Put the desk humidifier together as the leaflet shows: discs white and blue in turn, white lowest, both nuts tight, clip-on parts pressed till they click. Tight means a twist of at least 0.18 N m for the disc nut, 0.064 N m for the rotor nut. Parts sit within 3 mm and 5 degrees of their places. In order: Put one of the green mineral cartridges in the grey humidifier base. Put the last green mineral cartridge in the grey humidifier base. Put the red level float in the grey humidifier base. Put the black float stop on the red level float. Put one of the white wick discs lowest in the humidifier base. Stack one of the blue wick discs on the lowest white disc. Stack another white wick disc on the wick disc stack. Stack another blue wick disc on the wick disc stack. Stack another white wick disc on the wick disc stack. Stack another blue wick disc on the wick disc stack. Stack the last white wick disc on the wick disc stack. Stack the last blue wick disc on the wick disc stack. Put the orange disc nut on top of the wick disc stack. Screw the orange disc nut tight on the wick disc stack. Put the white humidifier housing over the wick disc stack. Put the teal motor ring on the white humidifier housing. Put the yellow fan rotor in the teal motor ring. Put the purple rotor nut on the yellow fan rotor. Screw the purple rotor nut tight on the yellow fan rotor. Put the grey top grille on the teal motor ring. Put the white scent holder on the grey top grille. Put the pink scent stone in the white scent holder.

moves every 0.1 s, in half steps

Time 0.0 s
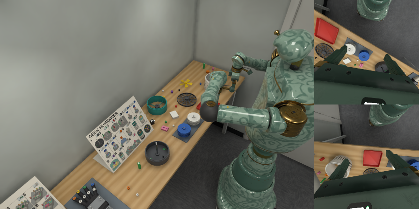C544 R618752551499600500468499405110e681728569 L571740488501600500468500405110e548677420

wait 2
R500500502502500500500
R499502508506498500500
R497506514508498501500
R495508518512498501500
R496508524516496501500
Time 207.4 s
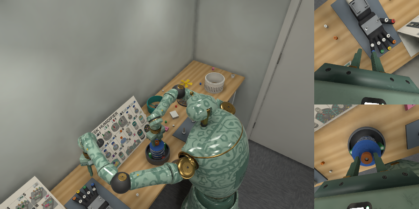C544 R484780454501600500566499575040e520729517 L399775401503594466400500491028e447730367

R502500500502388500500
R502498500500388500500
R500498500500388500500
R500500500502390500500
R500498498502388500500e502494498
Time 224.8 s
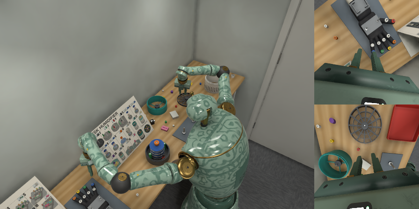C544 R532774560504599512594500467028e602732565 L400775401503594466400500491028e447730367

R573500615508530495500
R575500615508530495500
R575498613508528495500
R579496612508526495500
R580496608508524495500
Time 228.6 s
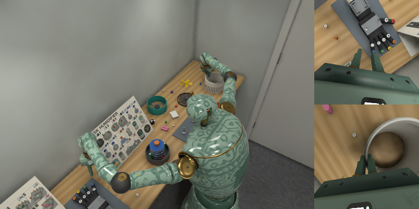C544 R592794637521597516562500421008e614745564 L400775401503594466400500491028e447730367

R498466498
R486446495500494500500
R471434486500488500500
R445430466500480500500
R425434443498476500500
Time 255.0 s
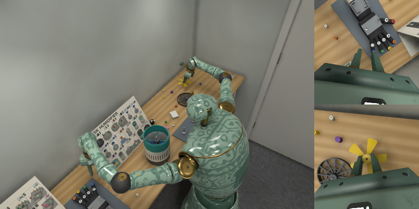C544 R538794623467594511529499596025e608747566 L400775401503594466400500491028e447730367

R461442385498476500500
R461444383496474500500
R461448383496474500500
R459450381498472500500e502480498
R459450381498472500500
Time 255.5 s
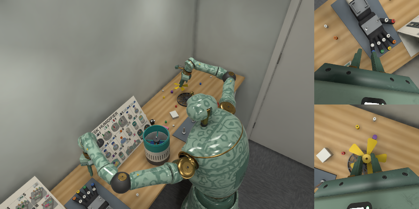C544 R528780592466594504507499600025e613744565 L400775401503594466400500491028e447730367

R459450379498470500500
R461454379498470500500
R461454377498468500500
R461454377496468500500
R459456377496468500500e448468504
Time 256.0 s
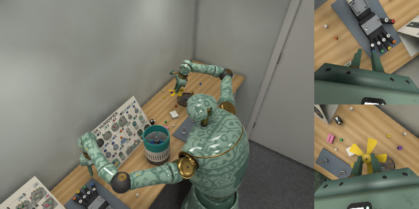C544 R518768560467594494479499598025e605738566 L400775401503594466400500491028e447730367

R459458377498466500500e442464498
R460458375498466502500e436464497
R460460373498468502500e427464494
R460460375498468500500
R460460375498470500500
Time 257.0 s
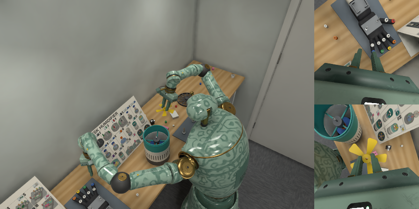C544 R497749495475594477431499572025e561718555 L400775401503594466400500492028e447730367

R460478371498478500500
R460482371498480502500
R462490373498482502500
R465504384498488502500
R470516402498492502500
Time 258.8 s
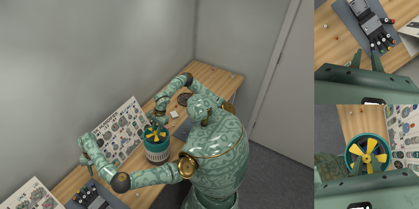C544 R484754453479594472419500559025e533716529 L399775401503594466400500491028e447730367

R504522500
R502524500
R502516500
R502508500
hold
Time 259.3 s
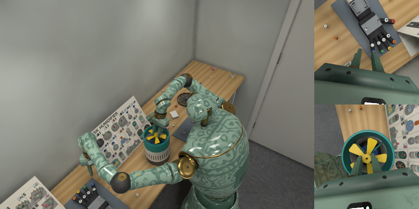C544 R484759454479594472419500559025e532718530 L399775401503594466400500491028e447730367

hold
hold
R500502500
R500504500
R500508500
R500508500
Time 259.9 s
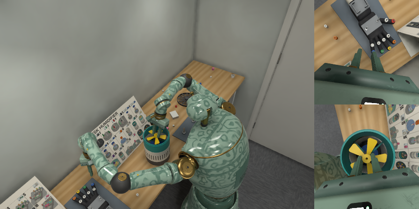C544 R484760454480594472419500559025e532719530 L399775401503594466400500491028e447730367

R500508500
R502508500
R502508500
R502508500
hold
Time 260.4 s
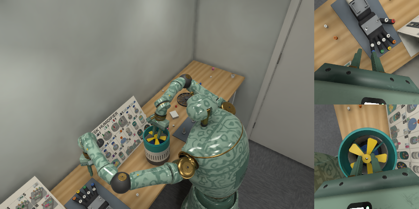C544 R484763454480594472419500559025e531720531 L399775401503594466400500491028e447730367

hold
hold
R502512500
R500524500
R500520500
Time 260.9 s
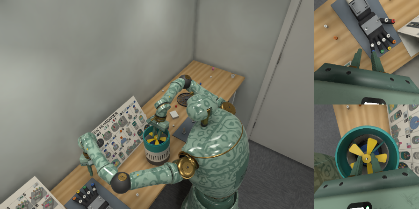C544 R484766454480594472419500559025e531722531 L399775401503594466400500491028e447730367

R502508500
R502504500
hold
hold
R500500500500500500500
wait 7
R502498500500500500514
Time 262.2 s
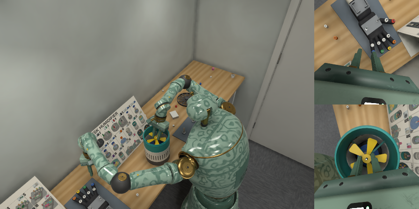C544 R484766454479594472419500559025e531722531 L400775401503594466400500491028e447730367

R502498500500500500511
hold
hold
R500496500
R502482500
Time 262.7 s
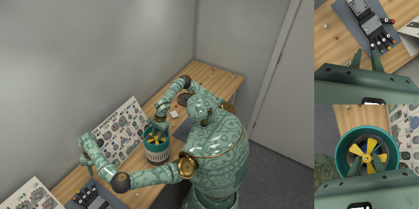C544 R484766454479594472419500559036e531722531 L399775401503594466400500491028e447730367

R504464502
R505440510502498498500
R506426526502496498500
R512432557502494498500
R519448589504494498506
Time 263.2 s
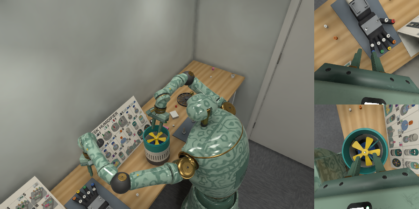C544 R485752458481594473418500557036e536714533 L399775401503594466400500491028e447730367

R525470614506492496500
R526490624508490495500
R528506628508488495500
R528516628508488493500
R528524630510488493500
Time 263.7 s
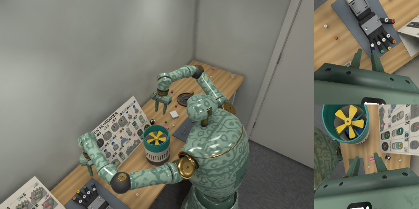C544 R492748492487596476413500549042e554715549 L400775401503594466400500491028e447730367

R526530628512488495500
R528534628512486495500
R528536626512486495500
R526538624512486495500
R526542624512486495500
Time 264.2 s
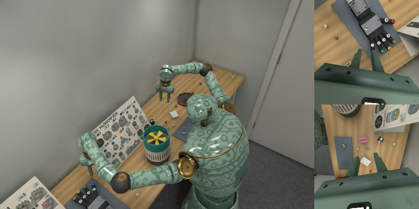C544 R498757526493598483407500537042e569720558 L400775401503594466400500491028e447730367

R526544624512486495500
R528546624512486495500
R527548622512488495500
R525550620512488495500
R525552620512488495500
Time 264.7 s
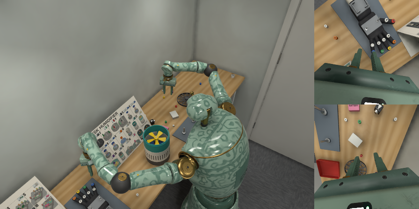C544 R505769558497599490403500525042e578724562 L400775401503594466400500491028e447730367

R525554620510488497500
R525558618510488497500
R525560618510488497500
R525564616510490497500
R523566613510492499500
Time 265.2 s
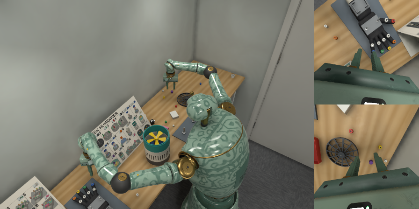C544 R510785589500600496401500515042e578731565 L399775401503594466400500491028e447730367

R522566599508494499500
R518562581
R512552553504498498500
R506540530
R503524512
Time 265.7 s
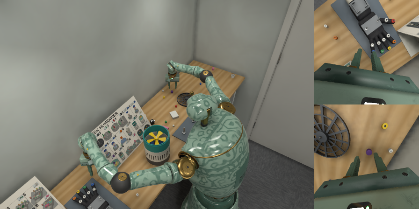C544 R514799608500600499401501512042e572740565 L399775401503594466400500492028e447730367

R500514504
hold
R500502500
hold
hold
hold
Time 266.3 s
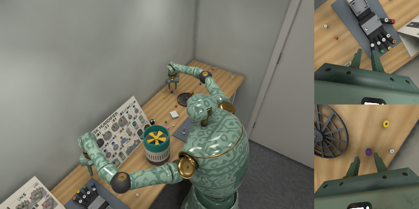C544 R514801608500600500401501512042e572741565 L399775401503594466400500491028e447730367

R494514498
R490530499
R492540501
R498540500
R500528500
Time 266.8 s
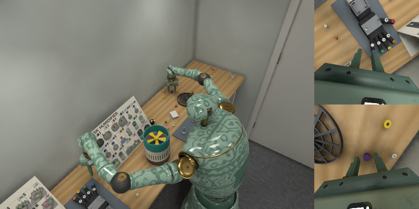C544 R512810608501600499401501513042e569745565 L399775401503594466400500492028e447730367

R500512500
hold
hold
R502498498500500500460
R502498500500500500460
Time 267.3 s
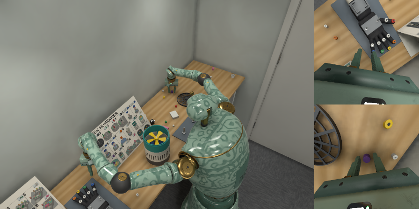C544 R512811608501600500401501512023e569746565 L399775401503594466400500491028e447730367

R502498500500500500463
hold
hold
hold
R500484500
R500466496
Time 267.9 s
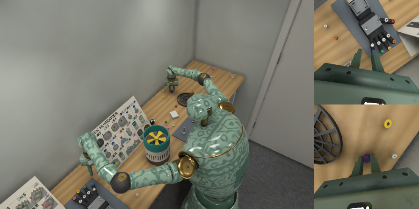C544 R512809609500600500401500513020e569746565 L399775401503594466400500491028e447730367

R496450480
R495440460
R489438433500500502500
R483444411
R480452397
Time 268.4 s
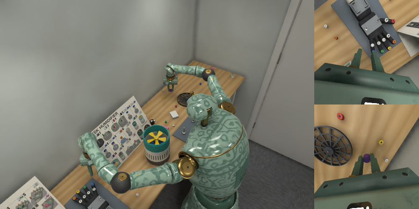C544 R510795595500600501401500512020e576737566 L400775401503594466400500491028e447730367

R480458393
R483468405
R486476419
R489486439
R493490458
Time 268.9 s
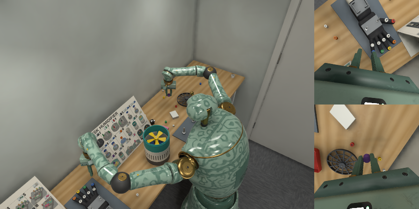C544 R506787571500600501401500512020e577732565 L399775401503594466400500491028e447730367

R496496480
R500498494
hold
hold
R502494500 L502496498
R502484498e504486496 L502484498e504484500
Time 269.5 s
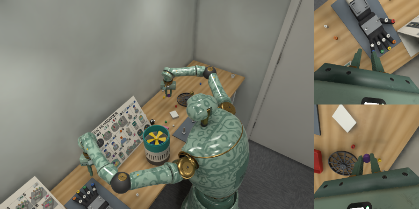C544 R505787570500600500401500512020e577731565 L400774401503594466400500491028e447730367

R504470498500500502500e503472492 L504470498e508468501
R504456498e503460488 L504456498502500502500e510454503
R504450498e501456486 L504450498e510450505
R500440498e499448484 L502440500e511444509
R502452500e499456486 L502452500e509454509
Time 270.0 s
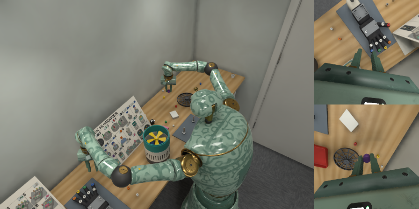C544 R506773570499600500401499512020e578720561 L400761401502594467400499491028e450718368

R502462500e499464488 L500462500e507462508
R500464500e499462488 L500462500e506462506
R500458500e499456486 L502456498e507456508
R502456498e499456486 L502458498e509456507
R502458500e499460488 L500460500e507460510
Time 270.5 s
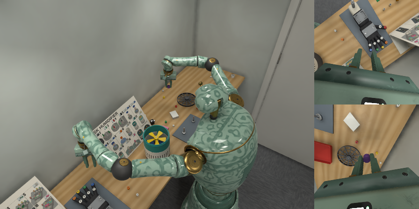C544 R506763569500600500401500512020e577709558 L400751401502594467400500491028e452706370

R500466502e499466490 L500466500e505466508
R500466500e499466488 L500464500e504468506
R500458498e497458486 L502458500e507460508
R502458500e497458486 L502458500e505462510
R502464500e497462488 L500464500e505466510
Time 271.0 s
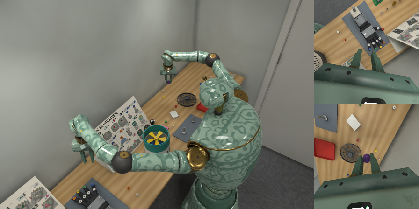C544 R506753570500600500401500512020e576699554 L400741401503594467400500491028e453696372

R500470500e495468490 L498470500498500500500e505470510
R500474500e495470490 L500472500e503472508
R500480500e495474490 L500480500e500480506
R500492500500500500500 L500492500
hold
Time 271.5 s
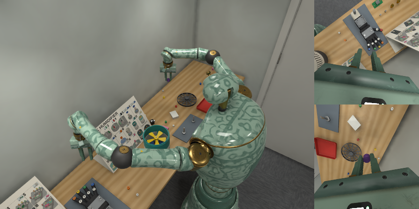C544 R505749570500600500401500512020e575692552 L400736401503594466400500491028e454690374

hold
hold
hold
R501484488500496500500
R496472476500492500500
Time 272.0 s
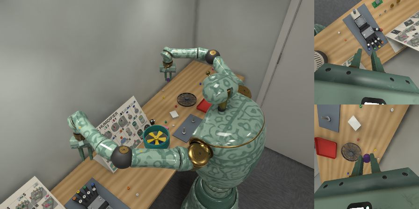C544 R505748569500600500401500511020e575692552 L400736401502594466400499491028e454691374

R490466449500486500500
R486466419500480500500
R484472395500472500500
R479478381500464500500
R478486375498458498500
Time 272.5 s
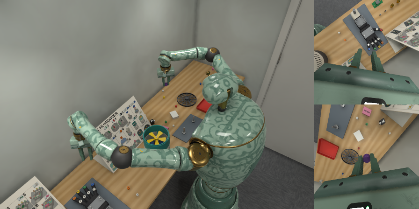C544 R501740547500600501401500489020e574686549 L399736401502594466400499491028e454691374

R478490373498456498500
R478496373498454500500
R478498373498450500500
R478500375498450500500
R478502373500450500500
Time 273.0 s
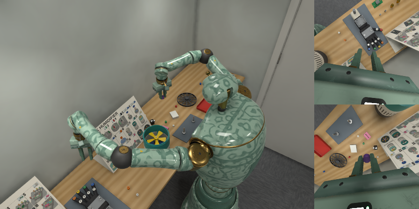C544 R496739514500600500415501447020e562683542 L399736401502594466400499491028e454691374

R478506373500450500500
R478508371498452500500
R478512375498456500500
R479514377498458502500
R479520377500460502500
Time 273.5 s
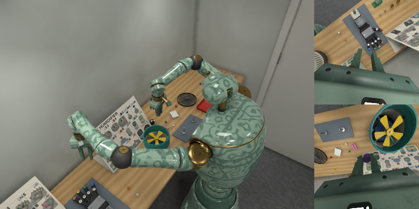C544 R489742477500600501448501415020e545682526 L399736401502594466400499491028e454691374

R481524379500466500500
R482530395498474500500
R486532417498484502500
R492532444498492502500
R496530470
